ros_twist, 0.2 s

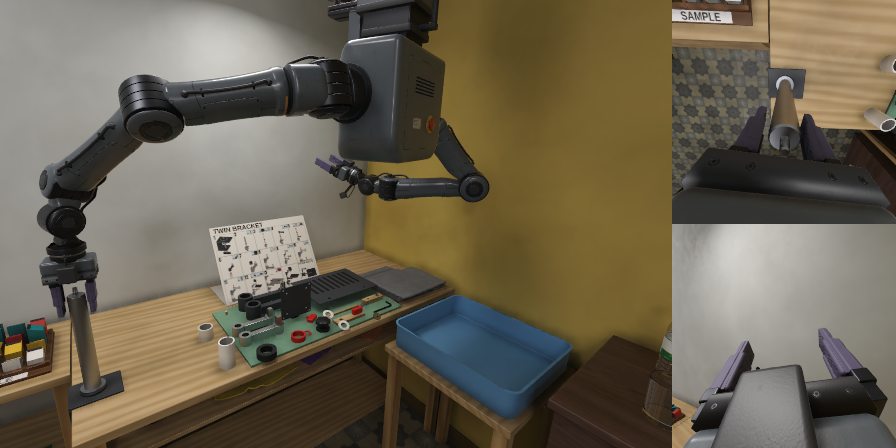R 376 -237 1286, 92 8 39, 6 -100 6, 94. L 470 613 991, 1 0 -100, -48 -88 -1, 48. Base. Camera -407 881 1394, 53 -81 -26, -83 -55 2

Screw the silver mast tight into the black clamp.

right_twist: {linear: {x: 0.000, y: 0.000, z: 0.000}, angular: {x: 0.00, y: 0.00, z: 0.00}}
right_gripper: {position: 0.094}
left_twist: {linear: {x: 0.001, y: -0.001, z: 0.001}, angular: {x: -0.01, y: 0.01, z: 1.94}}
left_gripper: {position: 0.048}
cmd_vel: {linear: {x: 0.000, y: 0.000}, angular: {z: 0.00}}
